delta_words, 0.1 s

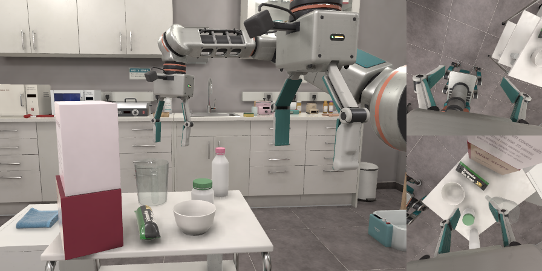R -91 136 848, -7 100 -3, -90 -5 43, 82. L 143 89 408, 0 100 0, -22 0 98, 144. Camera 376, 0 15 99, 100 0 0

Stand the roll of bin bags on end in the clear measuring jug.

R left 28 down 26 near 1 tipnear 1 ccw 10 tipleft 2 L tipaway 0
